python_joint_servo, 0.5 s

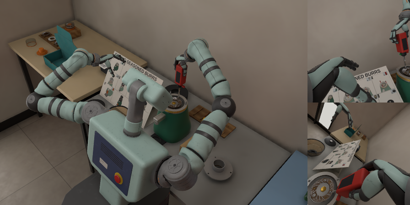R joints 124 25 -60 63 134 -90 20, 505 139 384, 0 -1 -100, 23 97 -1, 36, tips 8 13 104, 19 60 105, 6 64 104. L joints -48 65 94 132 130 -62 49, 331 401 358, 42 -46 -79, -91 -20 -36, 81, tips 13 10 103, 18 -89 104, 3 -89 105. Torso joints 161. Base. Camera -394 -603 1193, 53 54 -66, 72 -69 1
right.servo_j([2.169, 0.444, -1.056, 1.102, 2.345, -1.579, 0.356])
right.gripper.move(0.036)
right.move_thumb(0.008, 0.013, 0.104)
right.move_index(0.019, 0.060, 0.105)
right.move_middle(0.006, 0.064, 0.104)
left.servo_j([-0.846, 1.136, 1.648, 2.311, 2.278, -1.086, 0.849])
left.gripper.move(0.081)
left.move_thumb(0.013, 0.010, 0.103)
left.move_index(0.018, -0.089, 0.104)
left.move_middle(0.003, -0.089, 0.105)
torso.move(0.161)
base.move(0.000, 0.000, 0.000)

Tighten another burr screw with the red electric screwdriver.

right.servo_j([2.164, 0.404, -1.003, 1.005, 2.427, -1.669, 0.215])
right.gripper.move(0.021)
right.move_thumb(0.028, 0.049, 0.092)
right.move_index(0.017, 0.041, 0.099)
right.move_middle(0.003, 0.050, 0.100)
left.servo_j([-0.846, 1.132, 1.652, 2.314, 2.281, -1.088, 0.850])
